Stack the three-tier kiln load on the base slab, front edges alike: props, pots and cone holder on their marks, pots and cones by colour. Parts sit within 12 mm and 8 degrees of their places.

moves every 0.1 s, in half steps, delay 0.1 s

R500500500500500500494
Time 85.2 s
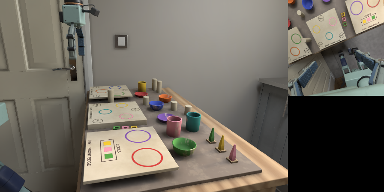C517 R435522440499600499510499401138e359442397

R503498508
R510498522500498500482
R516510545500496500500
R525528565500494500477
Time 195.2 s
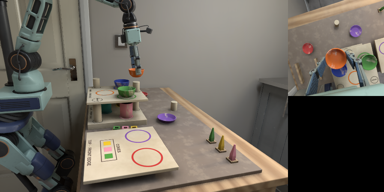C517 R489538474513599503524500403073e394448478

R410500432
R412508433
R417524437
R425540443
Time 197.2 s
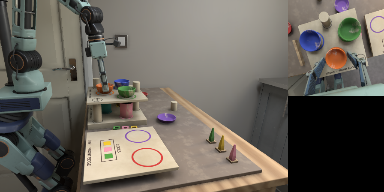C517 R458552450512599503524500403087e375442475

R498480499
R502460501500500500496
R528454511501500498500
R560464519501500498490
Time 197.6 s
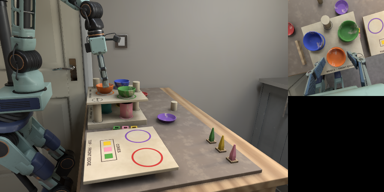C517 R460545451513599504524500403082e374442475

R585478526501500498500
R596488531500500496494
R601494534501500494500
R602498532501500494494
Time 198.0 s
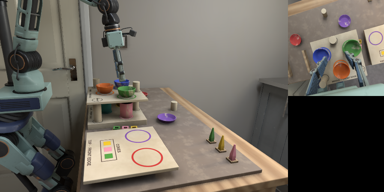C517 R477542457515599504524500403071e384444475

R604500533503500493500
R602502532503500493494
R601506529501500494500
R602514532501500494495
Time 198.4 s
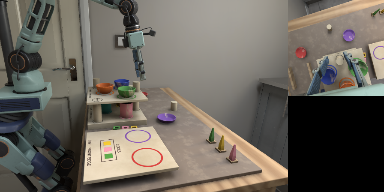C517 R500542463518598505524501403060e400451474

R598524530501500494500
R595534529502500492497
R588550528
R579564524501500494500
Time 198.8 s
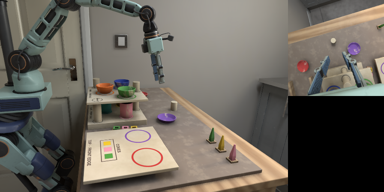C517 R521548470521598506524501403052e417463475

R569576519
R555582515
R538574509
R522556504499500497497
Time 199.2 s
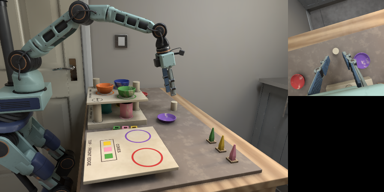C517 R534565474523597506524500403052e431478477

R509528500
R502510501501500498500
hold
hold
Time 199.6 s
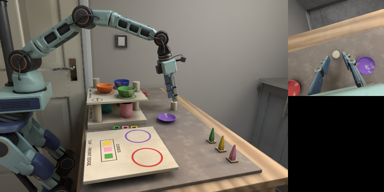C517 R536570475524597506524500403049e434482477

hold
R503516499
R506530501
R510542502
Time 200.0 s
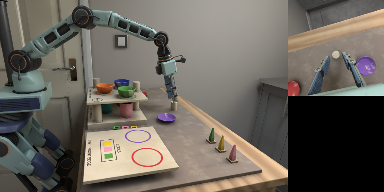C517 R537572475524597506524500403049e434482477

R512540503
R508532502
R506518501
hold
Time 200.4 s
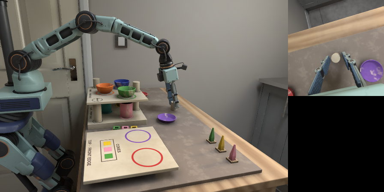C517 R539580475524597506524500403049e437487477

hold
R500498500500502500460
R500500500500500500460
R500500500500500500460
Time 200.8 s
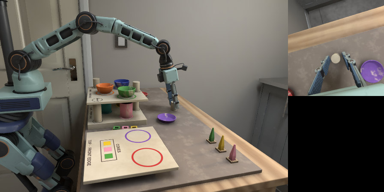C517 R539580475524597506524500403045e437488477

R500500500500500500460
hold
hold
hold
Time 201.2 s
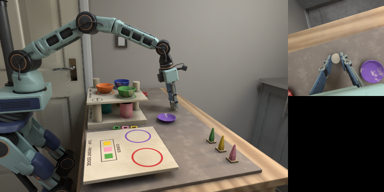C517 R539580475524597506524500403030e437488477

hold
hold
hold
R498498499
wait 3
R500476500
R498450499
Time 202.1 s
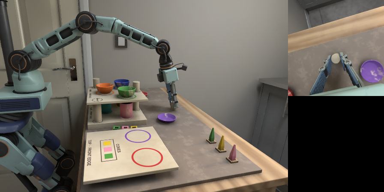C517 R539580475524597506524500403030e437487477

R492420494
R483404490
R469398481
R458406476
